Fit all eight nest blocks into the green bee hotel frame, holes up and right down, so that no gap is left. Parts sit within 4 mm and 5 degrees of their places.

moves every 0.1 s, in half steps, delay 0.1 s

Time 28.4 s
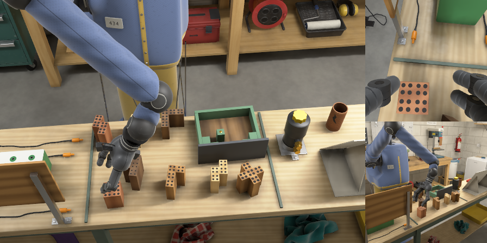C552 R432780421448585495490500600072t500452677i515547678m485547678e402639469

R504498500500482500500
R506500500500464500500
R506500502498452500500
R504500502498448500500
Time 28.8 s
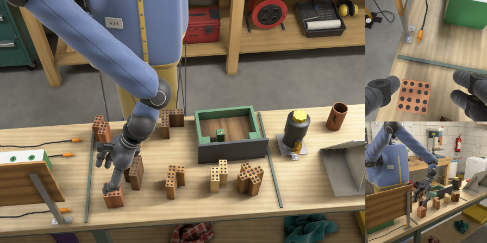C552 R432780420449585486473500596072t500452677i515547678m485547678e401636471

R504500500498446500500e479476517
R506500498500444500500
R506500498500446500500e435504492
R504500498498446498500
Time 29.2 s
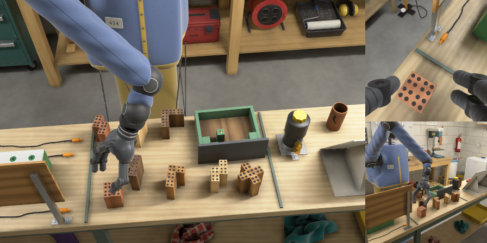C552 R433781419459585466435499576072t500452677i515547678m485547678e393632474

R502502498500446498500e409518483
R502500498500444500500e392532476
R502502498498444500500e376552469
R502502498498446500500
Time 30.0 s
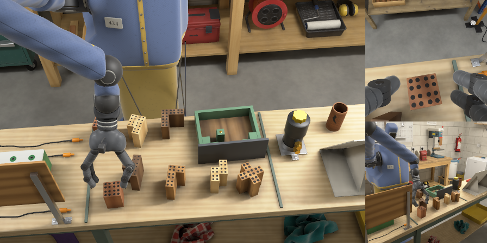C552 R434782416498585447400500503072t500452677i515547678m485547678e350643471

R502498498500478500500
R502498500
hold
hold
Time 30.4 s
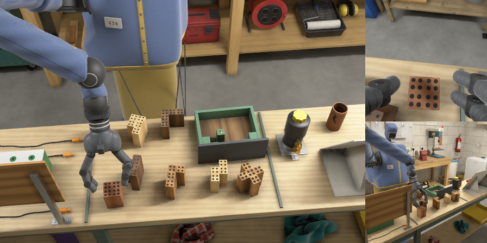C552 R435783416506585447401500489072t500452677i515547678m485547678e344645471

hold
hold
hold
R502498504
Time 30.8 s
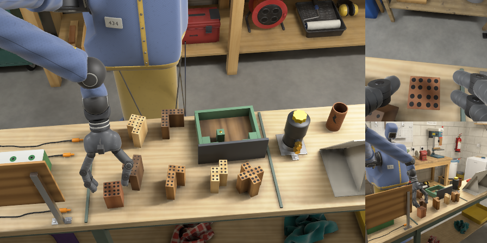C552 R435783416506585447401500489072t500452677i515547678m485547678e344645472

hold
hold
hold
R502512502500498500500
R504528502
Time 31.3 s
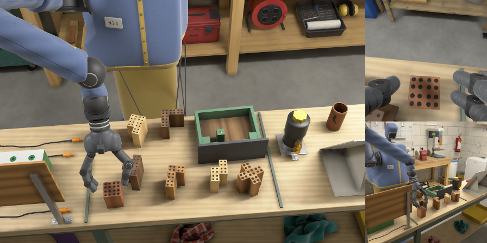C552 R435783416506585447401500489072t500452677i515547678m485547678e344646471

R504540502
R502540502t500504500i500496500m500496500e494546472
R500538502i500497499m500497499e491548475
R500528502t500503500i500497500m500497500
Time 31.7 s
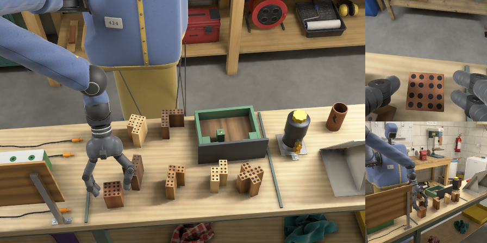C552 R435792416506585448401500488070t500453677i515546678m485546678e344653466

R502514502t500505499i500496499m500496499
Rt500501500i500499500m500499500
hold
Rt500503500i500496500m500496500
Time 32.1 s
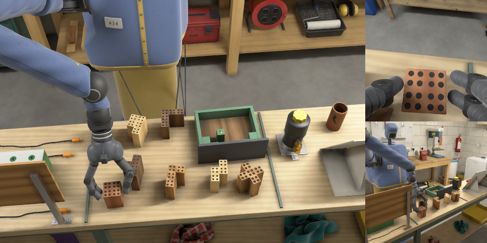C552 R435795416506585447401500488063t500457676i515543678m485543678e344655465

R502498502t500511500i500488500m500488500
Rt500504500i500498500m500498500
Rt500506499i500496499m500496499
Rt500512497i500492498m500492498
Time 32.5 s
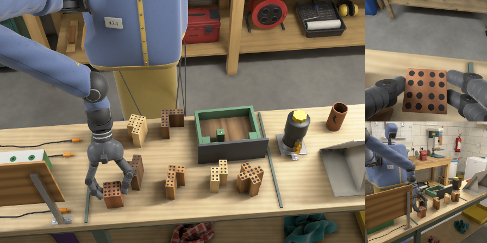C552 R435795416506585447401500488052t500462676i515537678m485537678e344655465

Rt500520494i500485496m500485496
R502496502t500520495i500484497m500484497
R502490502t500521494i500483496m500483496
R502482504
R502470504
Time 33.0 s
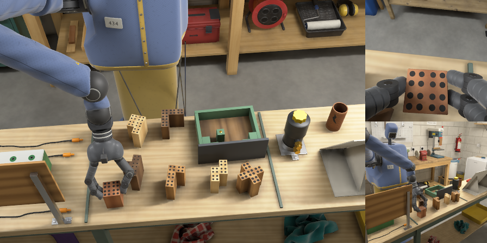C552 R435794416506585447401500488049t500464676i515536677m485536677e344654465

R502464502
R502474502
hold
hold
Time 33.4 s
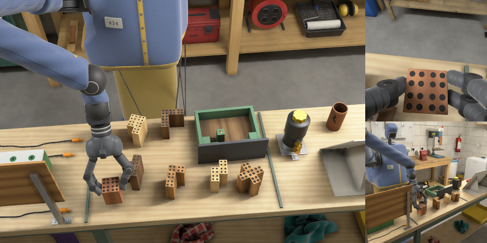C552 R435789416506585447401500488049t500464676i515536677m485536677e343652467

hold
R502472502
R502442502e485468525
R502410504e480450541
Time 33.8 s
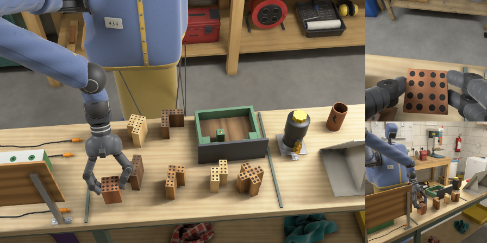C552 R435783416506585447401500488049t500464676i515536677m485536677e342648470

R510392507500498500500e479444549
R541406524500486500500e490456539
R574434540500472500500e507472520
R597466550500464502500e522488501
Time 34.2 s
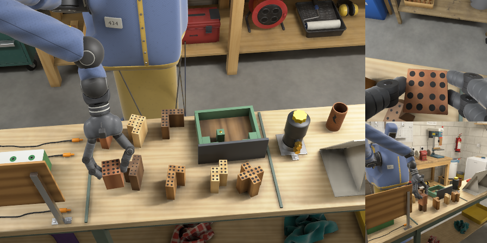C552 R443764421512585448402500478049t500464676i515536677m485536677e341637479

R608486558500458500500e529500488
R612494562500456500500e531506482
R610492560500458498500e533510480
R612492562500458498500e535512480
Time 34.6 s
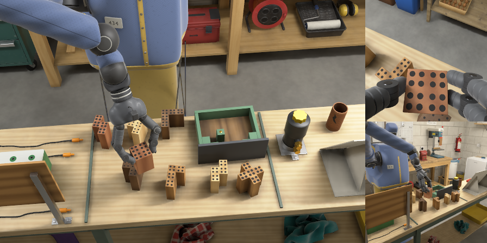C552 R467763433527585454414499449049t500464676i515536677m485536677e350636476

R610490560500458498500e537514478
R610492560500458498500e541516478
R610492558500458498500e545516477
R612492560500456500500e549520475
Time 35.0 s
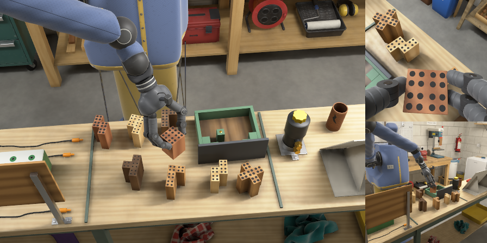C552 R491761446540585465434499425049t500464676i515536677m485536677e362637472

R612492560500456500500e553520475
R612492560502458498500e555520477
R610492558502458498500e559522479
R610494558500458498500e565522478
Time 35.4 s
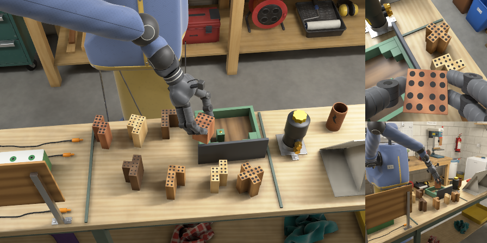C552 R516760460548585480462500407049t500464676i515536677m485536677e377639468

R614492559500458498500e571522482
R614492558500458498500e575522486
R610496558500458498500e579524487
R603506554500460498500
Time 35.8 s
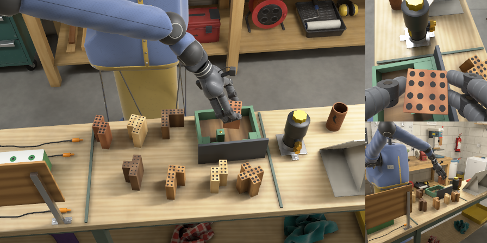C552 R540759473552585496494500400049t500464676i515536677m485536677e395643466

R589522545500468498500
R552550525500482498500
R519570509
R500568500
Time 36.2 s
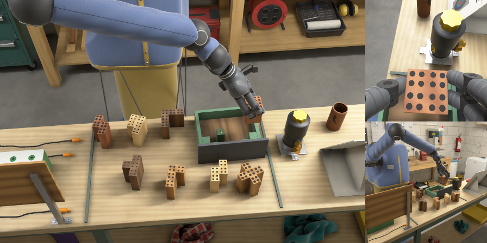C552 R553769479552585505509500400049t500464676i515536677m485536677e408651462

R496554502
R498528504500500500500
R500506504
hold
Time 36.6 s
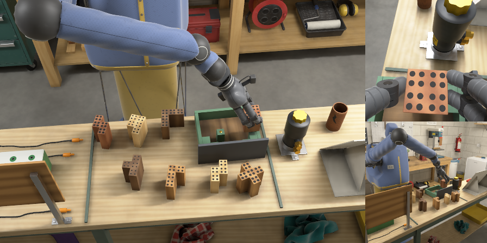C552 R552777479553585505510500400049t500464676i515536677m485536677e409656460

hold
hold
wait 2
R500498500
hold
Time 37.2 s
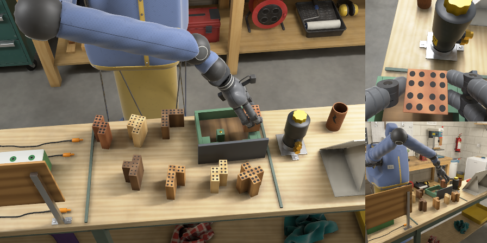C552 R552777479553585505509500400049t500464676i515536677m485536677e409656460

hold
hold
R497502510
R491508519500498502500
R489510519e502500500
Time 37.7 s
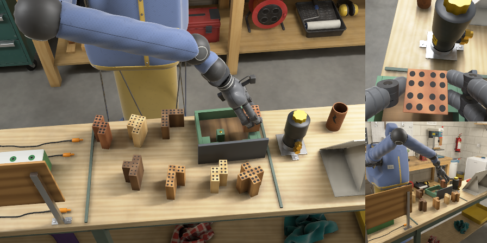C552 R551778480553585505510500400049t500464676i515536677m485536677e409656460

R493510514e502502500
R496506508
hold
hold
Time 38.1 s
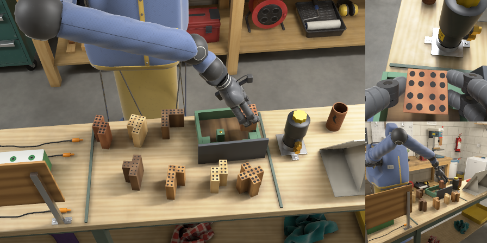C552 R550780482552585506510500401049t500464676i515536677m485536677e409656460

hold
R500502502500500502500
R500506502
R500518502
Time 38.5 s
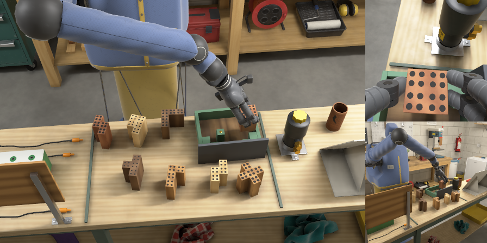C552 R550781482551586506510501401049t500464676i515536677m485536677e410656460

R500530502
R502540502
R504544502
R504540502
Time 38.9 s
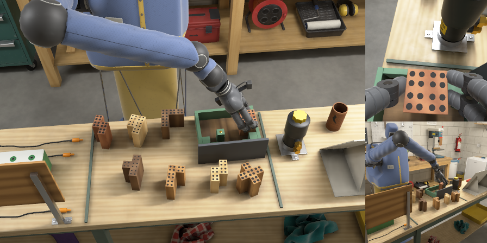C552 R550789482551586506510501401049t500464676i515536677m485536677e413662457

R502528502
R500512502
R500502502
hold
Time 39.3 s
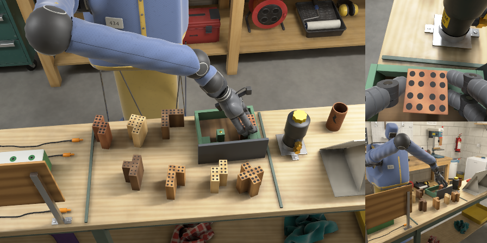C552 R550793482551586506510501401049t500464676i515536677m485536677e414665456

hold
Rt500510498i500491499m500491499
Rt500501500i500499500m500499500
Rt500499500i500501500m500501500
Rt500497500i500503500m500503500
Rt500497500i500504500m500504500
Rt500497500
Rt500497500i500502500m500502500
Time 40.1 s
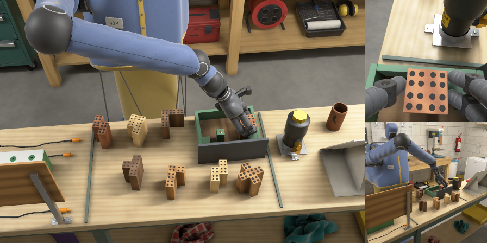C552 R550793482551586506510501401058t500460676i515540678m485540678e414665456

Rt500497500
hold
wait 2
R500478502
R500452500
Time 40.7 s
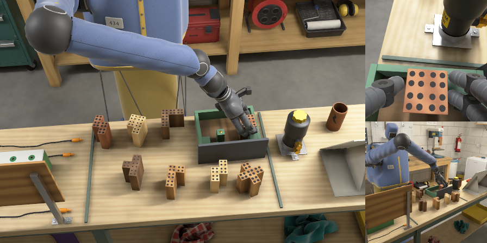C552 R550792482551586506510501401060t500458676i515541678m485541678e413664457

R498422496e475454517
R491412486500502500500t500495500i500505500m500505500e461448518
R473430453500504496500t500494500i500506500m500506500e436472504
R455464420502506494500e417500487
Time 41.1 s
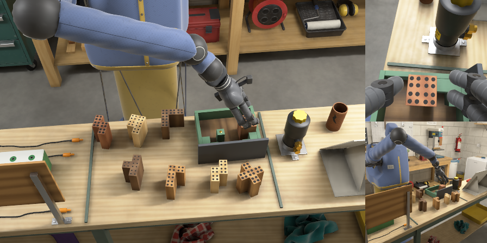C552 R548775477553585505509500400067t500454676i515544678m485544678e404654460

R444490403502506492500e411524477
R444504401502506492500e413532477
R444508401499506490500e417534481
R446510405500508492500
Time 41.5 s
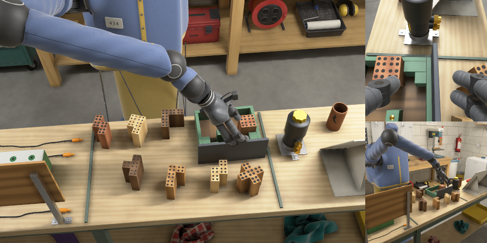C552 R535775455558581503504501400072t500452676i515546678m485546678e385659456

R446510405500508492500
R446510403500506492500
R447510407498506492500
R453510413498508492500
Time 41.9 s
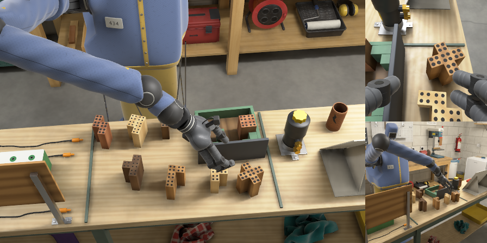C552 R523777433564577500499501400072t500452676i515546678m485546678e369667453

R471520446
R487526475
R498518494
hold
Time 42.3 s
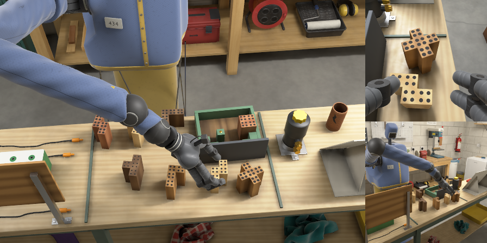C552 R519782425565576499497501400072t500452676i515546678m485546678e365672451

hold
hold
hold
hold
R504498502
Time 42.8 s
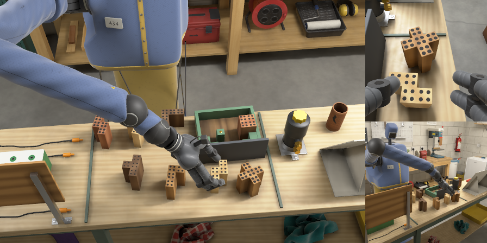C552 R519782425565576498497500400072t500452676i515546678m485546678e365672452

hold
R504498504
hold
hold
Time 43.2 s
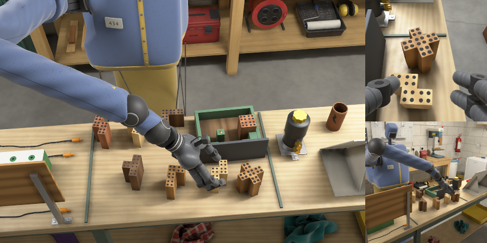C552 R519782425565576498497500400072t500452676i515546678m485546678e365672451

hold
R497514512500500498500
R491532523e490518495
R491544521
R497548510t500504500i500497500m500497500
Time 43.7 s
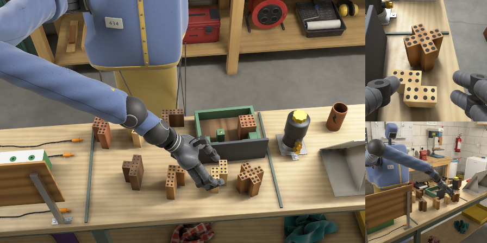C552 R518786428566575498497500400072t500452676i515546678m485546678e364675451

R500546506500498500500
R502534504
R500518502t500505500i500496500m500496500
Rt500500501i500500501m500500501
